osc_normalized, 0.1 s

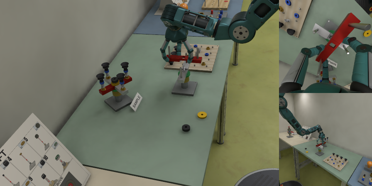R 539 121 170, 3 -6 -100, -54 84 -7, 64, tips 0 -12 154, 51 30 153, -43 25 152. Base. Camera -313 989 877, 65 -48 -59, -66 -74 -12

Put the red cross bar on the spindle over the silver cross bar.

[-0.001, 0.004, -0.018, 0.009, 0.002, -0.001, 0.34, 0.000, 0.000, 0.000, 0.000, 0.000, 0.000, 0.000, 0.000, 0.000, 0.000, 0.000, 0.000]
